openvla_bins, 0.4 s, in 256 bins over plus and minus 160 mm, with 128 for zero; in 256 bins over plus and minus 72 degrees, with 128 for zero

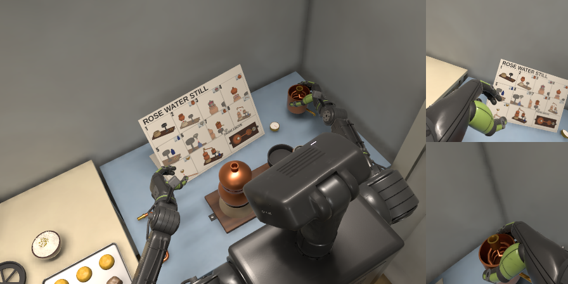R 323 -182 1540, -66 -2 75, 44 -82 37, 76, tips 15 1 125, 21 93 126, 4 92 125, -13 91 121, -27 88 109. L -107 102 1231, 51 -23 83, 82 43 -38, 34, tips 15 -22 124, 24 -71 126, 6 -71 125, -10 -40 66, -21 -39 60. Base. Camera 1274, -9 -58 -81

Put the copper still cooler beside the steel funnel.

111 150 73 127 117 112 164 128 128 128 128 128 128 128 128 128 128 128 128 128 128 128 128 128 128 128 128 128 91 128 128 128 128 128 128 128 128 128 128 128 128 128 128 128 128 128 128
